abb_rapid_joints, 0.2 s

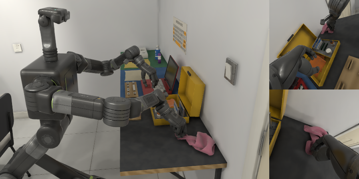R joints 89 17 -102 79 -132 75 -85, 609 -79 27, 2 -1 -100, 92 -39 2, 0, tips 17 48 120, 23 56 124, 6 54 123, -10 43 56, -22 42 51. L joints 48 53 -27 117 65 -80 13, 483 235 163, 8 -5 -100, -86 50 -9, 33, tips 15 -23 125, 24 -71 125, 6 -71 125, -10 -40 66, -21 -39 60. Torso joints 254. Base. Camera 460 -1028 713, -5 91 -41, 100 3 -5
T_ROB_R: MoveAbsJ [89.1,17.4,-102.4,78.9,-131.7,75.3,-84.6], vmax, fine, tool0;
T_ROB_R: g_MoveTo 0.0;
T_ROB_R: Set_thumb [16.6,48.4,120.1];
T_ROB_R: Set_index [23.0,56.1,124.0];
T_ROB_R: Set_middle [5.6,54.3,123.2];
T_ROB_R: Set_ring [-9.7,43.0,55.9];
T_ROB_R: Set_little [-21.9,41.7,51.0];
T_ROB_L: MoveAbsJ [48.2,53.2,-26.8,117.1,65.3,-79.9,12.8], vmax, fine, tool0;
T_ROB_L: g_MoveTo 32.8;
T_ROB_L: Set_thumb [14.6,-23.0,124.6];
T_ROB_L: Set_index [23.6,-70.9,125.4];
T_ROB_L: Set_middle [6.2,-70.6,125.0];
T_ROB_L: Set_ring [-9.8,-40.2,66.0];
T_ROB_L: Set_little [-21.0,-39.1,59.5];
Set_torso [253.6];
Set_base [0.0,0.0,0.0];

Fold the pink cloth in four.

T_ROB_R: MoveAbsJ [89.3,17.5,-102.3,79.0,-131.5,75.5,-84.7], vmax, fine, tool0;
T_ROB_R: Set_thumb [16.7,55.2,116.9];
T_ROB_R: Set_index [21.9,49.6,121.9];
T_ROB_R: Set_middle [5.6,49.8,121.2];
T_ROB_R: Set_ring [-9.8,43.2,55.7];
T_ROB_R: Set_little [-21.5,41.6,51.4];
T_ROB_L: g_MoveTo 32.6;
T_ROB_L: Set_thumb [14.8,-23.3,124.6];
T_ROB_L: Set_index [23.6,-70.3,125.3];
T_ROB_L: Set_middle [6.1,-70.7,124.9];
T_ROB_L: Set_ring [-9.8,-40.3,65.5];
T_ROB_L: Set_little [-21.6,-39.3,59.9];
Set_base [0.1,0.0,0.0];
